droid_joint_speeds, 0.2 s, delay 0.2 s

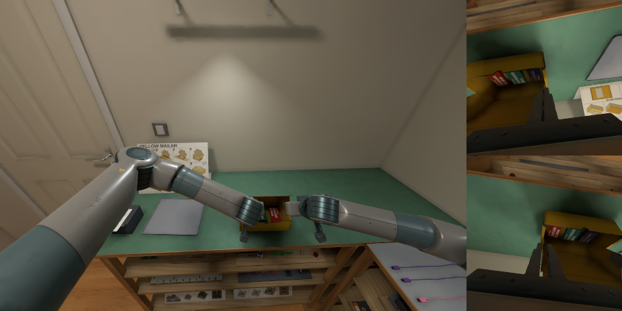R joints 59 56 -75 131 -149 81 74, 607 -265 133, 66 0 -76, 0 100 -1, 14. L joints 89 6 -112 110 -140 85 115, 623 -56 121, 67 0 -74, 0 100 0, 2. Torso joints 798. Base. Camera 145 -4 687, 86 -2 -52, -2 -100 0

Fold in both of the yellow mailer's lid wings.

[0.68, 0.03, 0.04, -0.53, 1.34, -0.14, -1.74, 0.79, 0.00, 0.01, 0.00, 0.00, 0.00, -0.01, 0.00, 1.00, 0.000, 0.000, 0.000, 0.00]
